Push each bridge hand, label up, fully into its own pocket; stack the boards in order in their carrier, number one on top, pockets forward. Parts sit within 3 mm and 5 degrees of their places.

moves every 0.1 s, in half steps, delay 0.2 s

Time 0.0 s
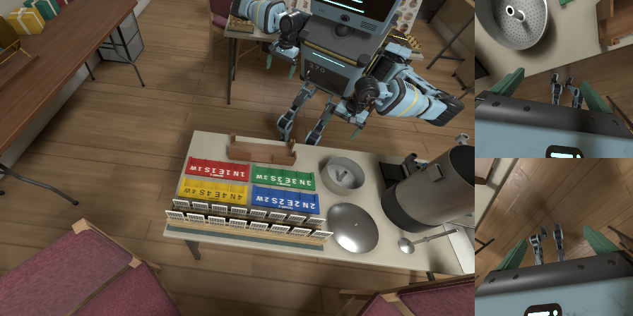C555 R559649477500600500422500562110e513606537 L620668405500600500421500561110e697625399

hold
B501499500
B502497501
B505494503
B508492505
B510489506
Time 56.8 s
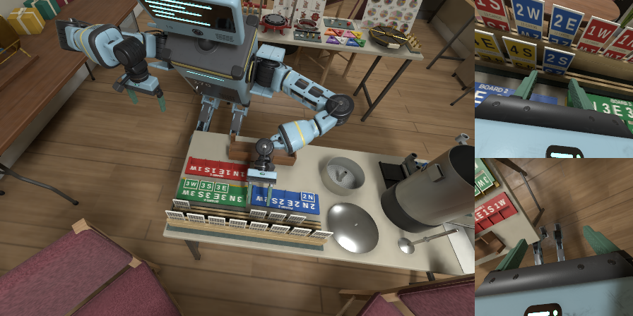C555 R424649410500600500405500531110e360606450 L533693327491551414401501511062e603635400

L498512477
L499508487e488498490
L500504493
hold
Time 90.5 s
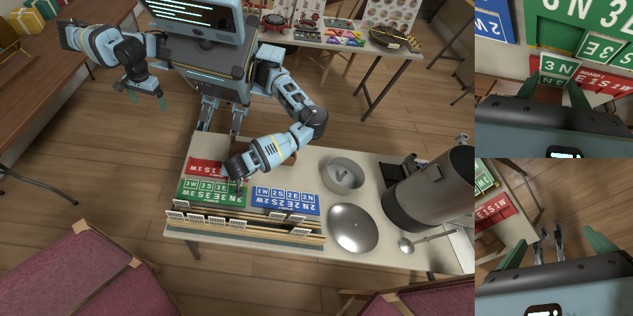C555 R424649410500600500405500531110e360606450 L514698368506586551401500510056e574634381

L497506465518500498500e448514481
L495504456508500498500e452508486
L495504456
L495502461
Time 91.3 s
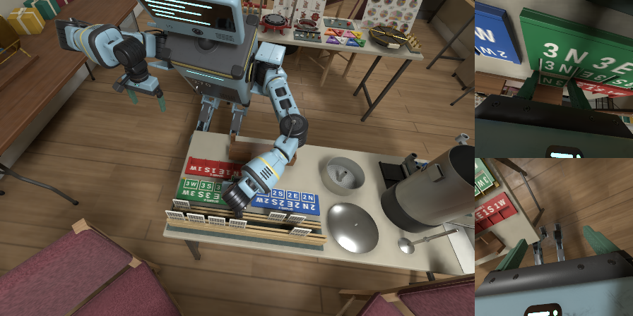C555 R424649410500600500405500531110e360606450 L514700356508577564401500511056e559639376

L501500498501500498506
hold
hold
L501500503497500501500
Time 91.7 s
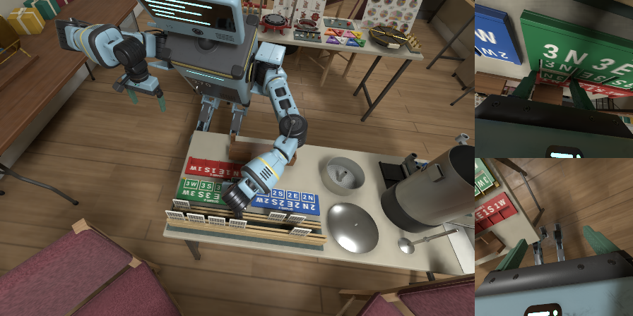C555 R424649410500600500405500531110e360606450 L514700355508576564401501511062e559639376

L502498516482500502500
L504494531467498503500
L505496544462498504472
L506504554461500505500e578468531
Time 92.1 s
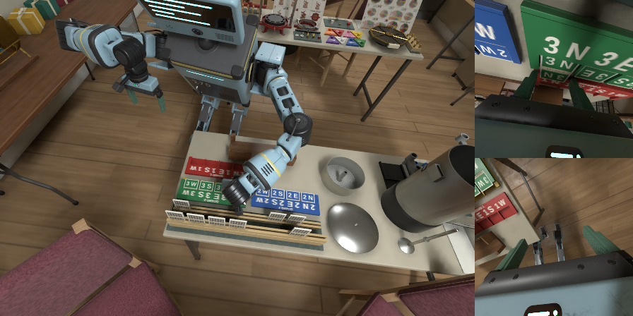C555 R424649410500600500405500531110e360606450 L514700359507584554401502511062e567635379

L506510554461502505500e568474532
L502514534461500505500
L499516509465500506500
L497510479473500504500
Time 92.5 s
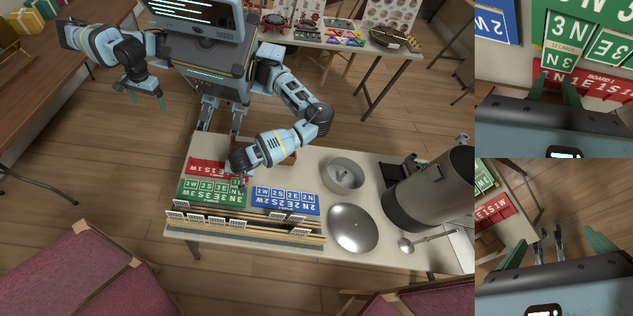C555 R424649410500600500405500531110e360605450 L515702369504597525401501511034e582630385

L495504456480500501500
L496502452484500502500
L497502457487500501500
L498500470
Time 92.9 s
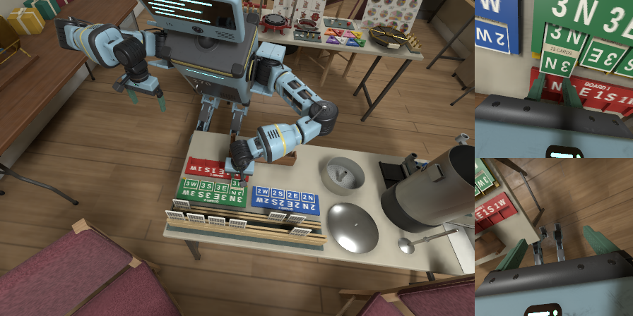C555 R424649410500600500405500531110e360605450 L514703362501600509401500511034e583630386

L498500482
L498500492
L499500497
L499500497
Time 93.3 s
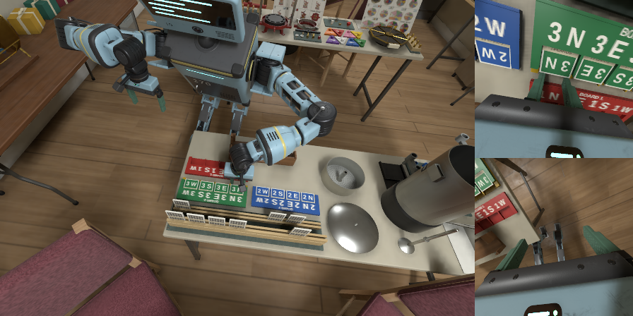C555 R424649410500600500405500531110e360605450 L514704357501600506401501510034e582631385

hold
L500500500
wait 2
L494478501
L487458501500506500500
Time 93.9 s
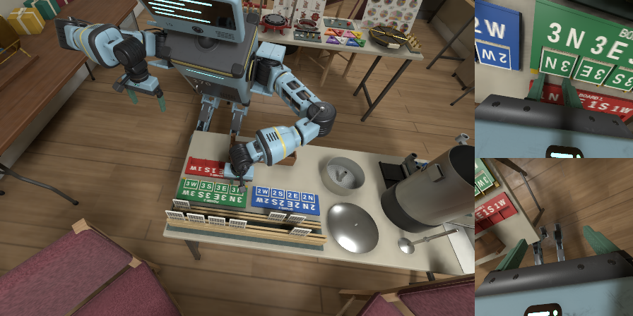C555 R424649410500600500405500531110e360605450 L514704357501600506401501511034e582631385

L474450495499530502500
L463454488499558502540
L453462481499578502540e459482483
L450474477498586503540e454486482
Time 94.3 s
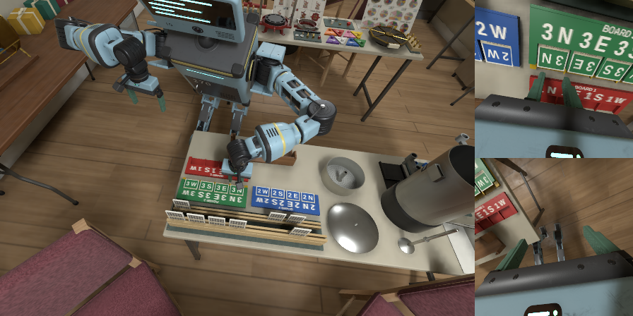C555 R424649410500600500405500531110e360605450 L510695356501600505404500526034e578627383

L451482476498588503540e452492483
L451488476498590503538e453498484
L453498477498590503500e455506485
L458508477497588501500e458512487
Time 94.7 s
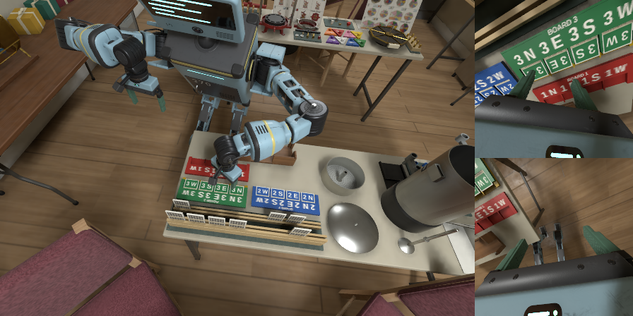C555 R424649410500600500405500531110e360605450 L499689351502600503440499580085e567625379

L465514480497576501500e463508490
L472518484498562503500
L482522491498540503500
L493524496500520500500
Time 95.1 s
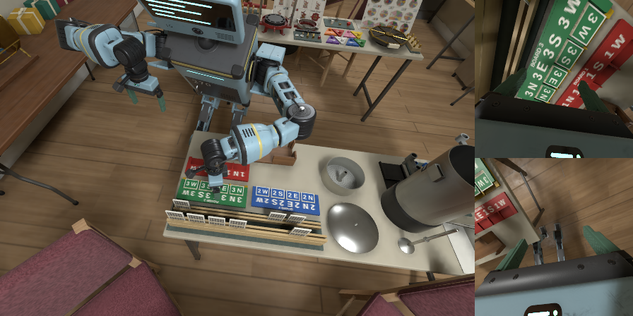C555 R424649410500600500405500531110e360605450 L490691346501600501497499600102e559627377

L498514499
hold
L500500500
hold
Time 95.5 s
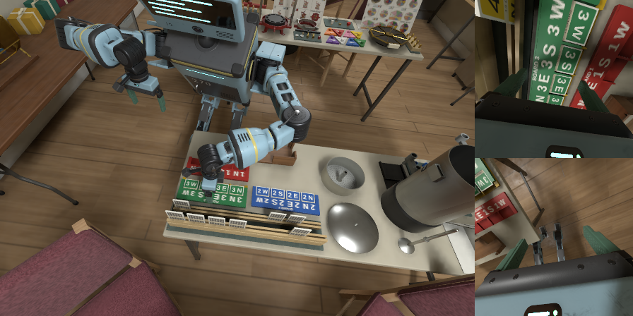C555 R424650410500600500405500531110e360605450 L488695346501600501512499599102e558629377

hold
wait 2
Re501510498 L501516498499500502500
L502532497
L502536497
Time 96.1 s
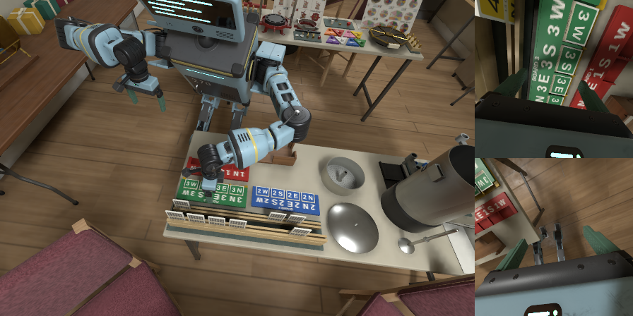C555 R424650410500600500405500531110e360606450 L488696345500600500511500599102e558631377

L499528497
L499524502
L500514500
hold
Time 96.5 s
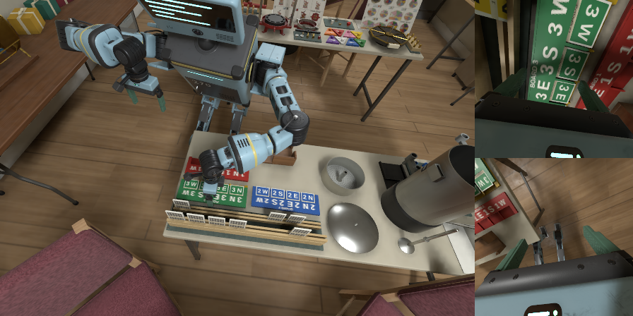C555 R424649410500600500405500531110e360606450 L489703345500600500511500599102e558635376

L500502500
hold
L500502500500500500488
hold
hold
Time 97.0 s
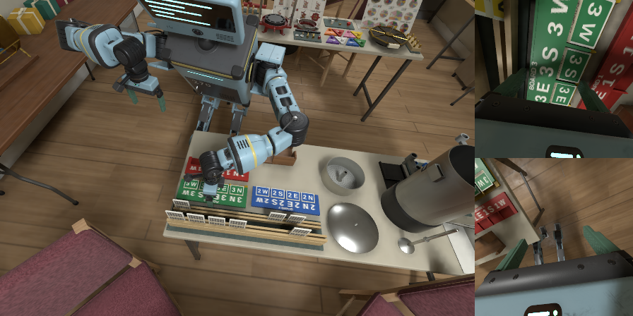C555 R424649410500600500405500531110e360606450 L489704345500600500511500599102e558635376

hold
L500498500
L500494500
L502486501500500500507
L508476503510500499500
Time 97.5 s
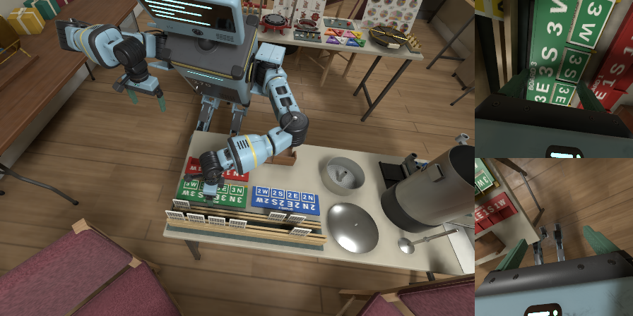C555 R424649410500600500405500531110e360606450 L489704345500600500511500599093e558635376

L514468504520500499500
L531472508518500498500
L548478514514502497500
L566486519511500498500e555492514
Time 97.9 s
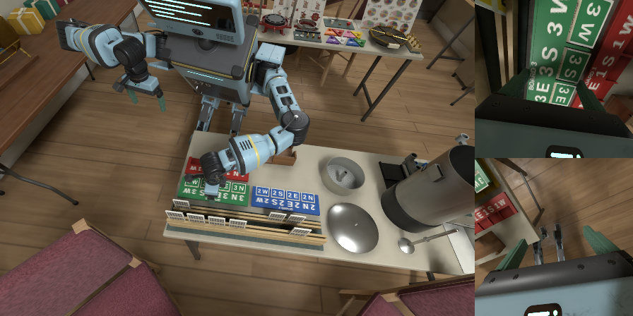C555 R424649410500600500405500531110e360606450 L492698346501599511511489599093e560634377

L577490524510500499500e568492520
L585494527508500498500e574494526
L586494525506500499500e571494530
L585498527506500499500
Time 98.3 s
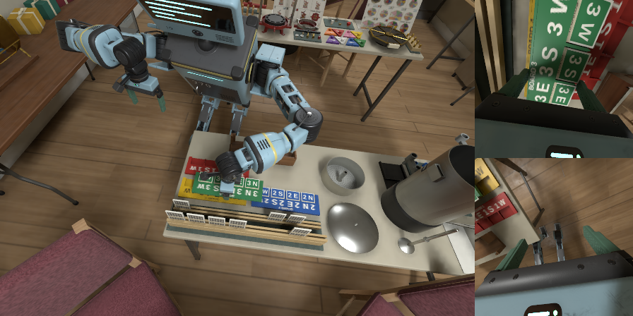C555 R424649410500600500405500531110e360607450 L509696351502598518511482598093e574632381

L587500528
L588502526
L588502526
L587504528
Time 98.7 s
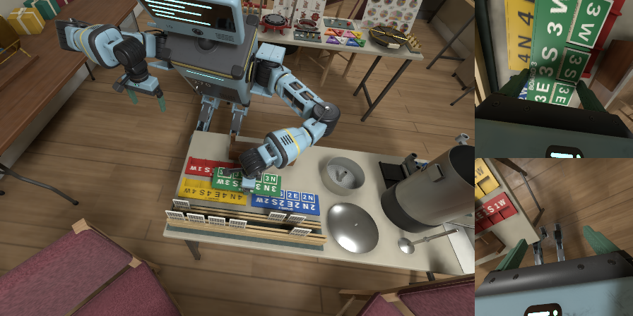C555 R424650410500600500405500531110e360606450 L528696357503598520511480597093e590633390

L587506528500500500500
L587508528497500501500
L584508526494500501500
L576510523493500500500
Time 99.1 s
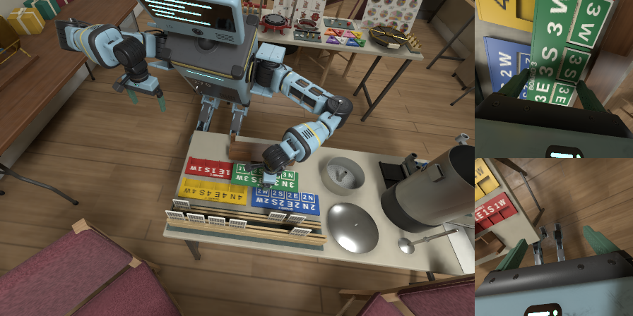C555 R424649410500600500405500531110e360606450 L548698363502598519512481597093e605635403

L568512520493500500500
L554514516490500501500
L542516513487498501500
L527518510483498501500
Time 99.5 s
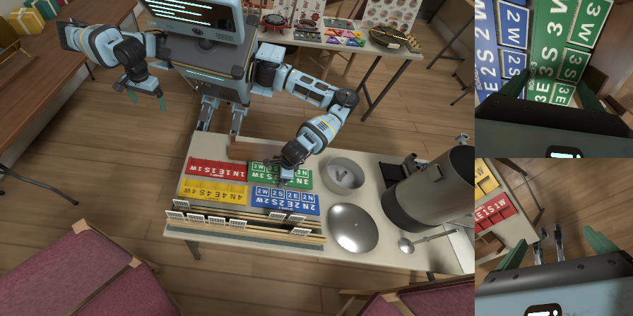C555 R424649410500600500405500531110e360606450 L563700367501599513512487598093e615637416

L514518504480500501500
L506510502487500501500
L502502501
hold
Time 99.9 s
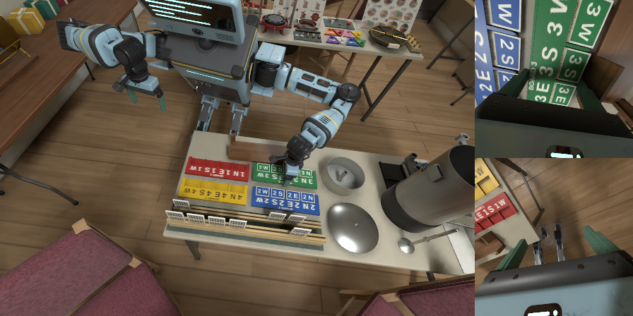C555 R424649410500600500405500531110e360606450 L567704369500600501511499599093e619638424

hold
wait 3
L501502498
L501506498500498500500
L503508499
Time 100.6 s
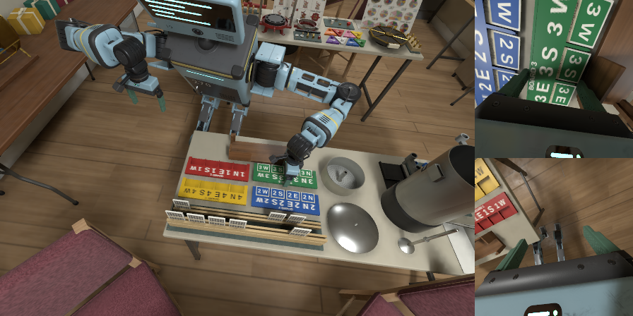C555 R424649410500600500405500531110e360606450 L567704369500600501511499599093e619638424

L502508501
L500508500
L500506500
hold
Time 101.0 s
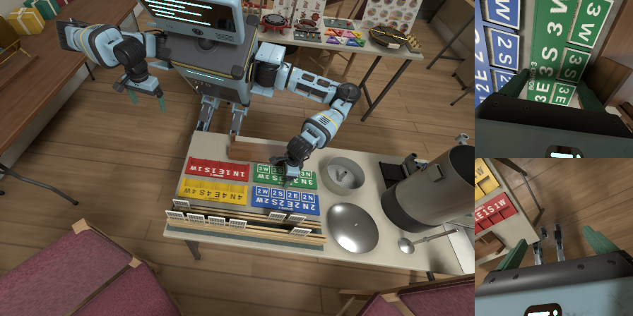C555 R424649410500600500405500531110e360606450 L567706369500600501510499599093e619638424

L500502500500500500510
L500502500500500500509
hold
hold
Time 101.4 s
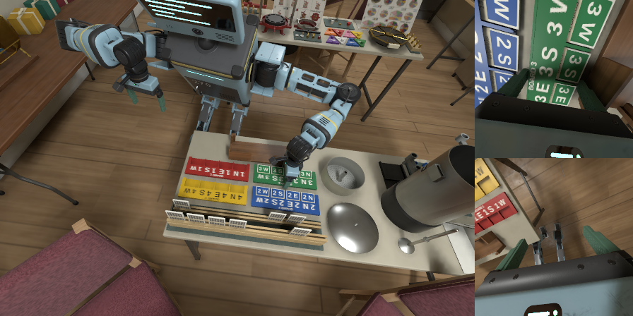C555 R424649410500600500405500531110e360606450 L567707368500600501510499599102e619638424

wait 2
L491482499
L477466495
L447464490
L418472487500500500495e468488436
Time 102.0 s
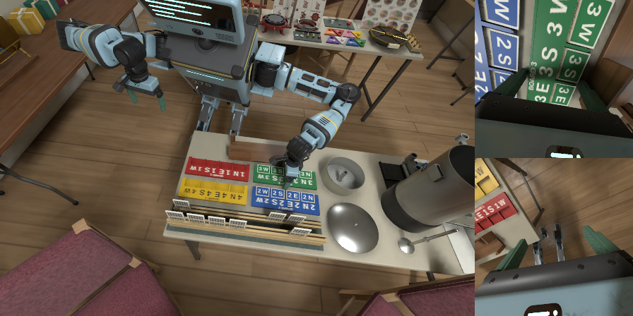C555 R424649410500600500405500531110e360606450 L566704368500600501510499599102e618638423

L396480487e453486422
L385484490e438482412
L379486495
L380486501
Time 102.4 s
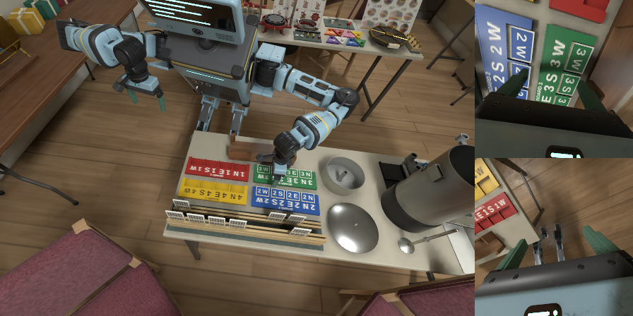C555 R424650410500600500405500531110e360607450 L547699366500600501510499599097e608635406

L381490511499502502500
L381494518
L384494525e410490440
L391494529e409488448
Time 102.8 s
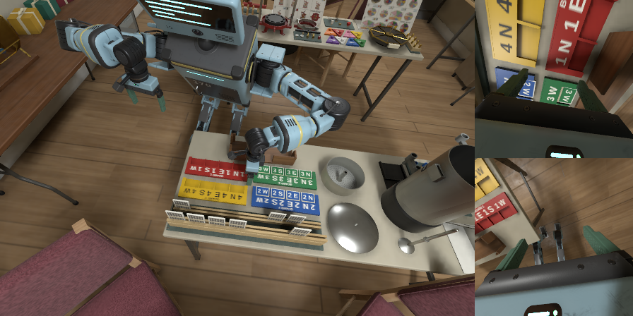C555 R424649410500600500405500531110e360607450 L520696367500600500511500599097e590633390

L405498529e416488460
L425504528e433498471
L454512520e454508482
L477514509e477506492
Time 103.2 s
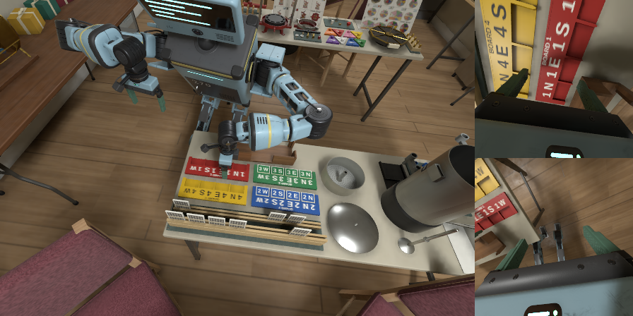C555 R424649410500600500405500531110e360606450 L497695373500600500511500599097e572631380

L492508502e494500498
Le500504500
hold
hold
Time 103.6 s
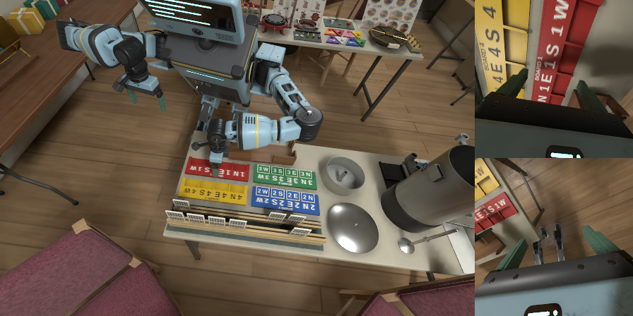C555 R424649410500600500405500531110e360606450 L492698375500600500511500599097e569632379

hold
hold
hold
L497516501
L497532501
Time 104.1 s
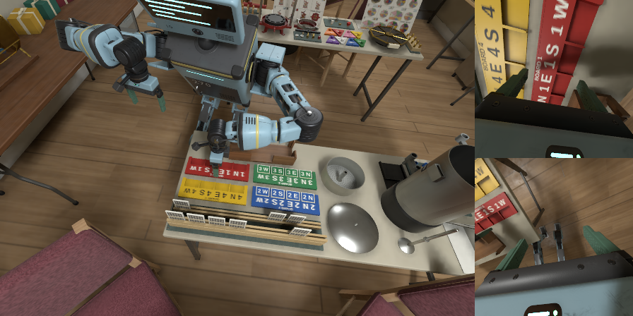C555 R424649410500600500405500531110e360606450 L493698375500600500511500599097e569632379

L499536502
L501530503
L500522500
L500514500
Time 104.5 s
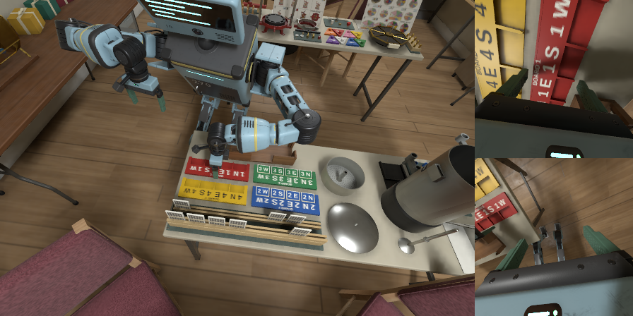C555 R424649410500600500405500531110e360606450 L492704375500600500511500599097e568636379

hold
L500502500
hold
L500500500500500500483
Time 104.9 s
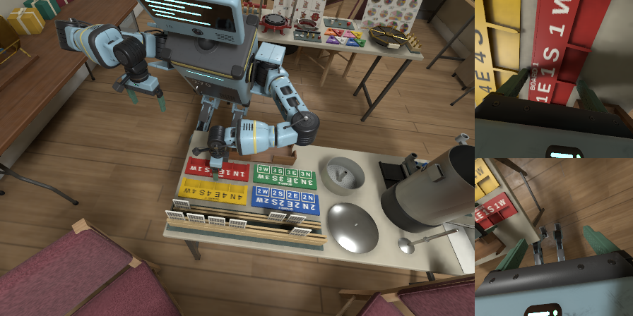C555 R424649410500600500405500531110e360606450 L492707376500600500511500599097e568637379

hold
hold
hold
hold
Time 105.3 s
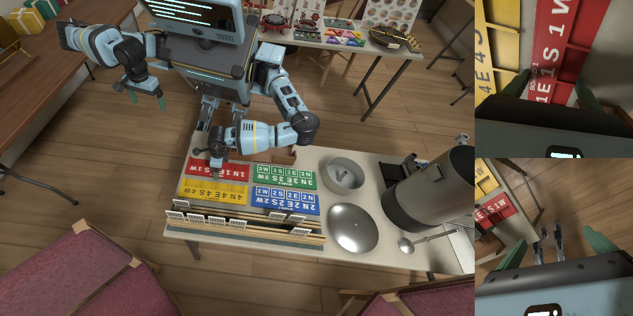C555 R424649410500600500405500531110e360606450 L492707376500600500511500599088e568637379

L500494500
L500486500
L504474498
L513466494
L535466482e535480513
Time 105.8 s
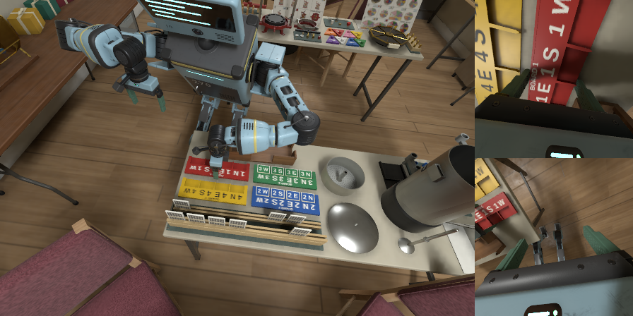C555 R424649410500600500405500531110e360606450 L492704375500600500511500599088e569635379

L557474470e551482521
L579482458e564492530
L595488449e573500538
L602494445e574500543
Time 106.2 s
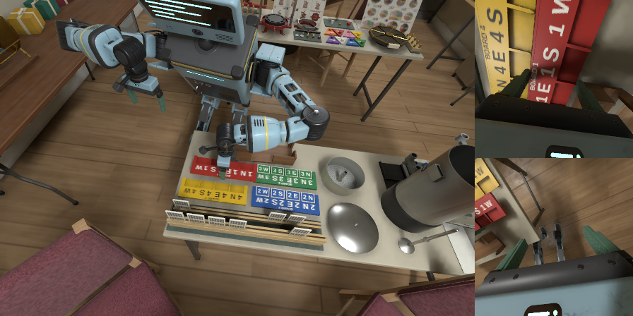C555 R424649410500600500405500531110e360607450 L504698369500600500511500599088e580632384

L606498443e569504545
Re500500500 L609500442e560506544
L608502444e553506544
L606502443e539502535
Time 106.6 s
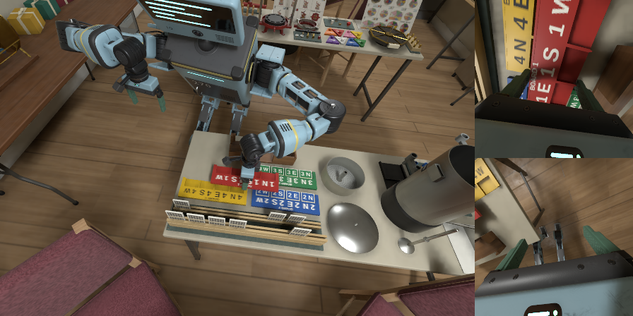C555 R424650410500600500405500531110e360607450 L528697357500600501511500599088e596633394

L605508444e534506532
L595506449e524508522
L582506458e517504518
L565508466
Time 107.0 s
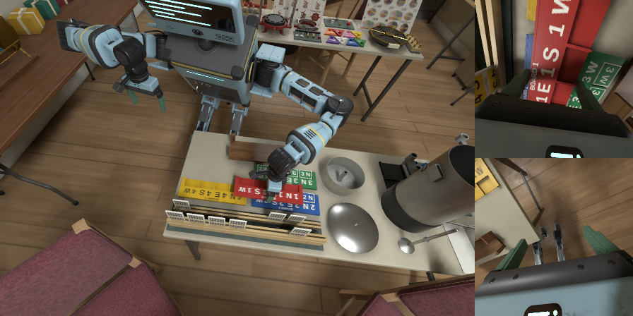C555 R424650410500600500405500531110e360607450 L551698344499600500511500599088e603634401

L551508473
L534508481
L519506489
L508504495
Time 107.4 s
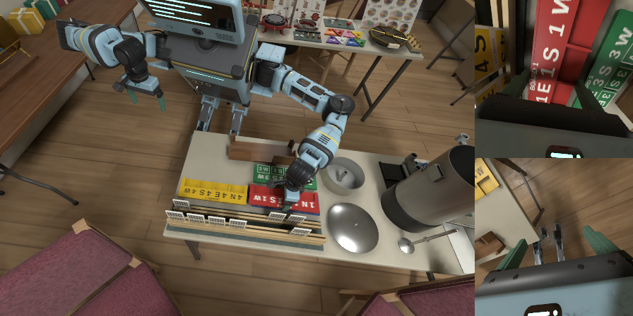C555 R424649410500600500405500531110e360606450 L562700339500600500511500599088e605635402

hold
hold
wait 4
L500502500501500498500
L502506501501498498500
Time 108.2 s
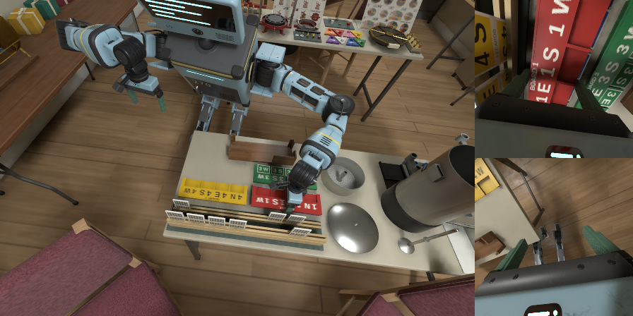C555 R424649410500600500405500531110e360606450 L564701338500600500511500599088e605636402

L502510501
L500512500
L500510500
L500506500
